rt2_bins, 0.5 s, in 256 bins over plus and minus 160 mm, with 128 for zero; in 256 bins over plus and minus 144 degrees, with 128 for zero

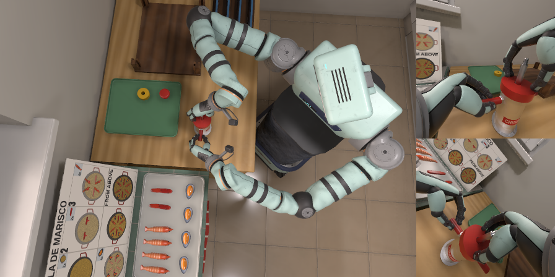R 485 -264 147, 0 0 -100, 80 -60 0, 42, tips 7 11 104, 19 66 105, 5 65 105. L 530 -221 101, -54 -57 -62, -70 71 -4, 7, tips 13 -29 104, 18 -48 105, 3 -50 105. Base. Camera 648 -42 1067, -14 -16 -98, -75 66 0

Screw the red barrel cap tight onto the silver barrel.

0 129 128 153 128 128 128 67 127 122 128 128 134 128 127 137 129 129 128 128 128 128 128 255 128 128 128 128 128 128 128 128 128 128 128 128
